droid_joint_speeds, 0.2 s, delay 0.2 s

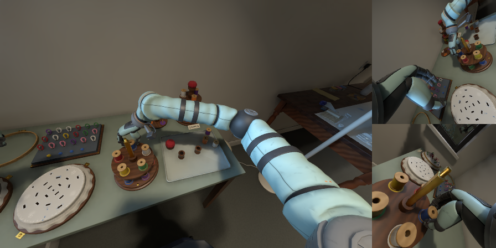R joints 86 37 -62 91 101 -68 12, 540 43 108, 0 1 -100, 26 97 1, 24, tips 12 21 104, 20 58 105, 6 57 105. L joints 75 108 -43 122 129 -67 23, 466 295 272, 0 -1 -100, -82 57 0, 39, tips 12 -13 104, 20 -65 105, 5 -65 105. Torso joints 148. Base. Head -20 31. Camera 212 -29 520, 64 -29 -71, -33 -94 9

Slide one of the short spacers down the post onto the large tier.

[0.00, 0.00, 0.00, 0.00, 0.00, 0.00, 0.00, 0.50, 0.002, -0.006, 0.000, 0.000, 0.000, 0.000, 0.000, 0.000, 0.000, 0.00, 0.00, 0.00, 0.00, 0.00, 0.00, 0.00, 0.51, 0.000, 0.000, 0.000, 0.000, 0.000, 0.000, 0.000, 0.000, 0.000, 0.000, 0.000, 0.000, 0.00, 0.00, 0.00]
